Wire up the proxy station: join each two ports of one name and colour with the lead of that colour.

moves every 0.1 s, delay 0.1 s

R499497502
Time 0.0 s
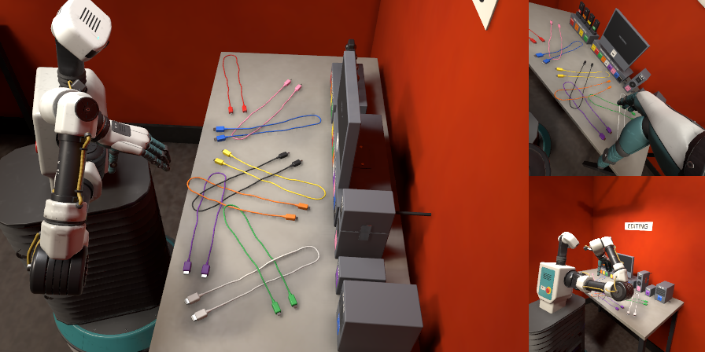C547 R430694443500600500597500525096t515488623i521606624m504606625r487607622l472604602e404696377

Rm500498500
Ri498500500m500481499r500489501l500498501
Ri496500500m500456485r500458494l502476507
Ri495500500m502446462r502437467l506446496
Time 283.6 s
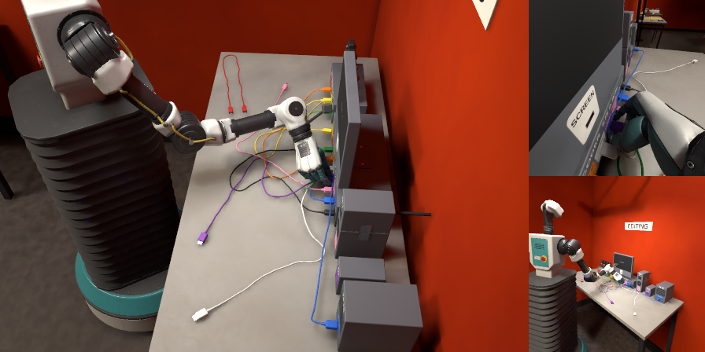C547 R548760494556582495489501401014t514528624i515570625m506543570r490540565l479539559e446725505

R488501501t503490501m500500502
R487502501i500499500m500500502
R487502502t499493501m500500502
R490501503t497494501
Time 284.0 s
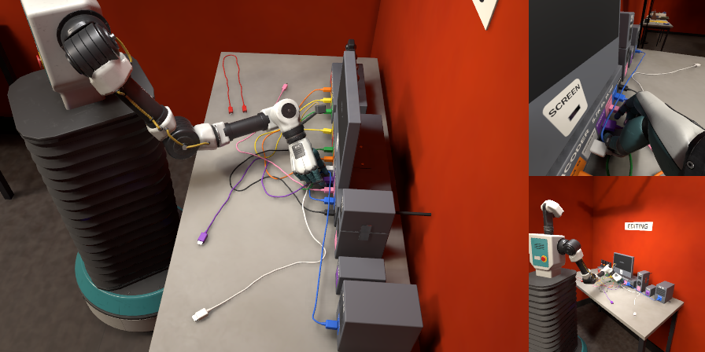C547 R544761493556583496493500400020t520522624i515570625m506543573r490540566l479539559e442728503

R493500505t496494500m500501501
Rt495495500
Rt495495500
Rt496496501
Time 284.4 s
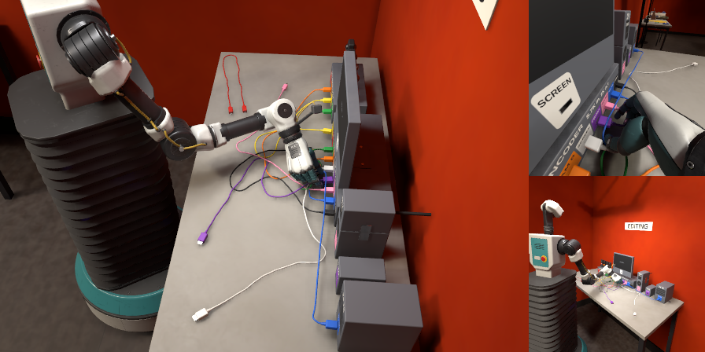C547 R542761494556583496493500400021t517521624i515571625m506544574r490540566l479539559e439729503

hold
hold
Rt499498500
Rt500504500i500497500
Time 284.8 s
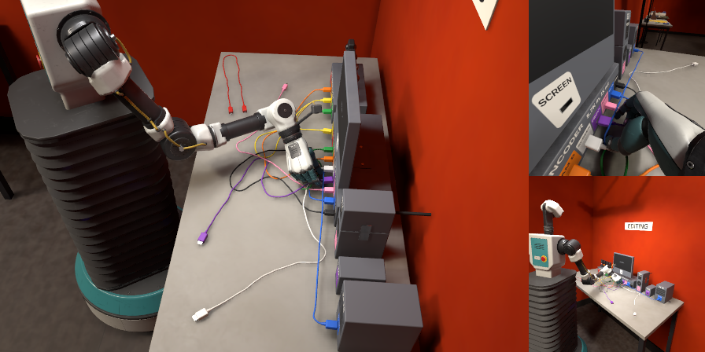C547 R542762495556583496493500400022t514520625i515571625m506544574r490540566l479539559e439729503

Rt502512498i501491499m500500498r500500498l500500498
Rt502518496i502485497m500500497r500500497
Rm500500497r500500497l501500497
Rt499491501i498509501m500500502r500500502l500500502
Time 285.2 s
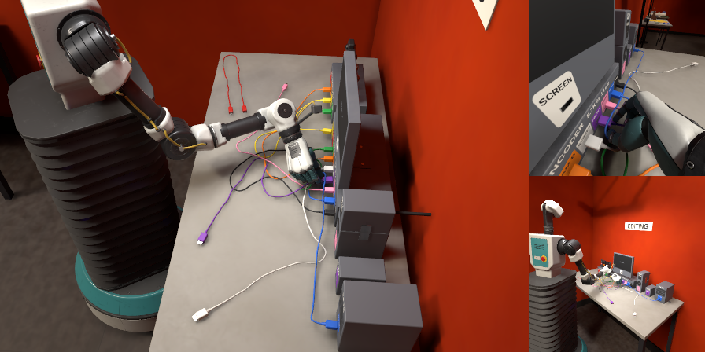C547 R542762495555583496493500400002t516535622i517560623m506544571r490540564l479539558e439729503

Rt499499503i498509502
Rt500497502i499500501r500500502l500500502
Rt502512497i502485497m500500498r500500498l500500498
Rt500503500i500499500m500500501r501500500l501500500
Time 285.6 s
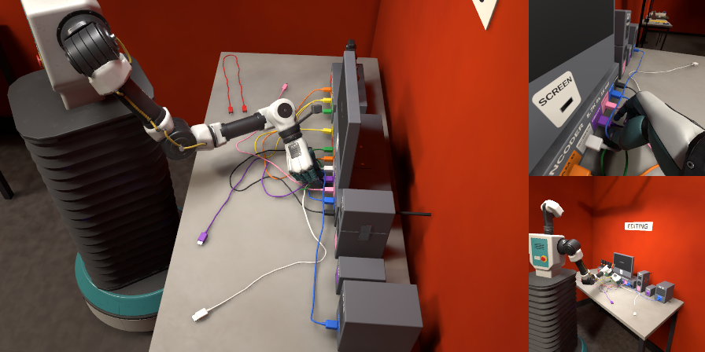C547 R542762495556583496493500400005t515534624i515564625m506544574r490540566l479539559e439729503

Ri500499501r500500501
Rt499498502i499506502l500500501
Rt500503499i500496499r499500500
Rt501516494i502484494m500500497r500500497l500500498
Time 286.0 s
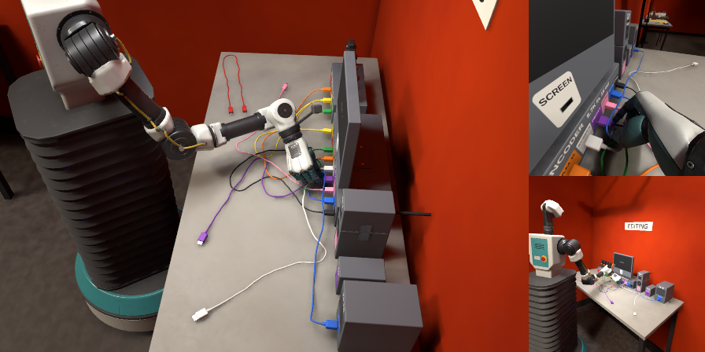C547 R542762495556583496493500400001t515536624i516562625m506544574r490540566l479539559e439729503

Rt503525489i505474489l501500497
Rt502519492i503480492m500500497r500500497
Rm500500497r500500497l501501497
Rt502519492i504479491m500500497r500500497
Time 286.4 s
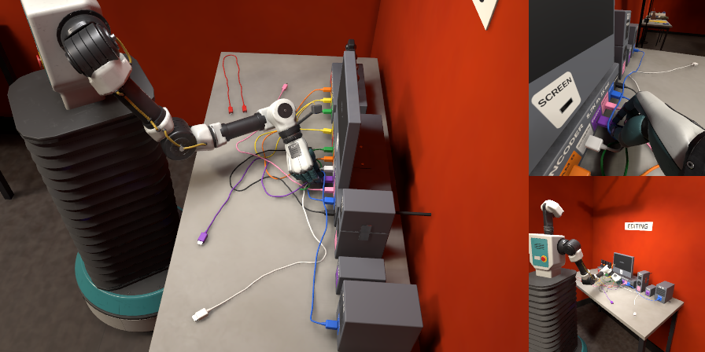C547 R542762494556583496493500400000t515541623i516558624m506544571r490540563l479539557e439729503

Rt502520491i504478490m500500497r500500497l500500498
R501498501500501499500t502521491m500500497r500500497l500500498
R503498501501502498500t503522489i504475488m500500497l500500498
R504497501502503498500m500500497r500501498l500501498
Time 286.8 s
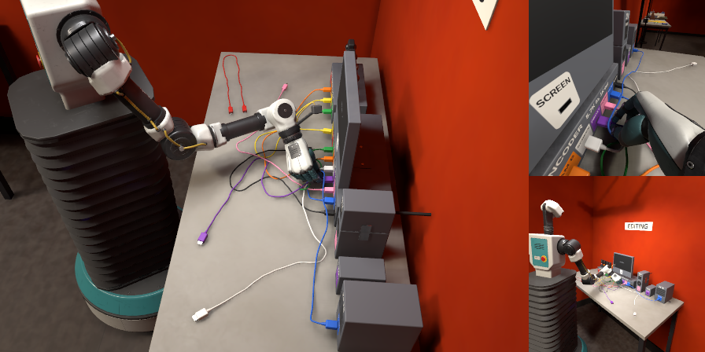C547 R542762494556583495492500400000t516542623i518558625m506544567r490540559l479540553e439729503

R504497501503503498500m500500497r500501498
R504497502502502498500t504522490l500501499
R504495502502502498500
R504495503502502498500m500501499r499501499l500501499
